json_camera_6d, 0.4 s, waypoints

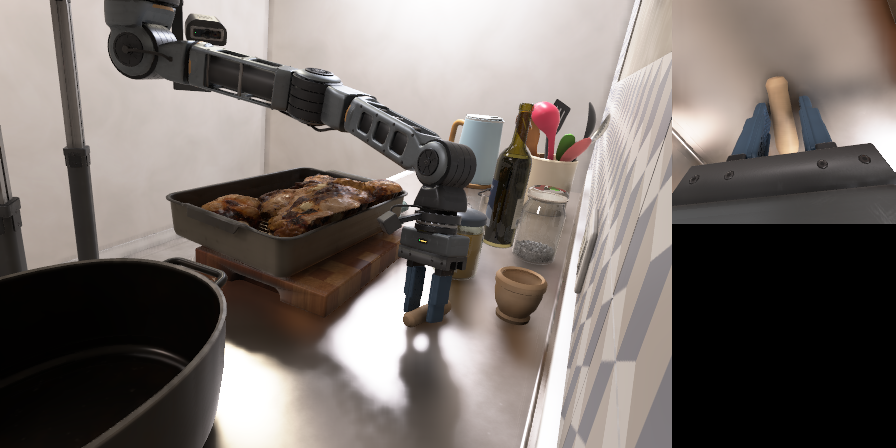R 135 132 685, -13 99 11, -61 -16 77, 36. Camera 360, 8 -94 -33
{"arm": {"position": [0.135, 0.132, 0.685], "rotation": [-0.781, -0.034, -0.623, -0.611, -0.161, 0.775], "gripper": 0.036}}

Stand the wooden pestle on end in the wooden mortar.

{"arm": {"position": [0.132, 0.132, 0.683], "rotation": [-0.792, 0.051, -0.609, -0.608, -0.163, 0.777], "gripper": 0.036}}
